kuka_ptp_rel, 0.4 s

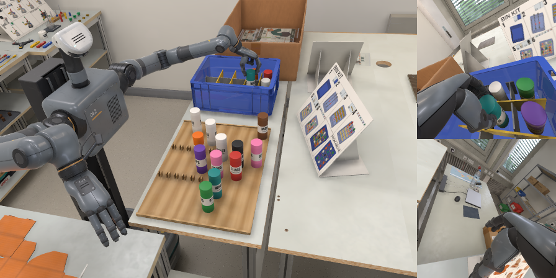R joints 77 119 -58 96 -86 78 -150, 482 -478 1228, -1 1 -100, 87 -49 -1, 96, tips 17 -13 122, 29 106 123, 6 107 125, -18 107 121. L joints 2 75 16 97 61 -75 39, 540 594 1062, 9 -13 -99, -83 -56 0, 37, tips 17 -19 123, 26 -72 125, 6 -72 125, -14 -43 56. Torso joints 650. Camera 957 -864 1895, -33 70 -63, 93 36 -8

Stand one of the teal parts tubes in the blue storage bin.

L: PTP_REL {A1 -2.47, A2 -3.37, A3 -1.86, A4 0.36, A5 -3.42, A6 3.98, A7 0.24}
L: GRIP(21.6)
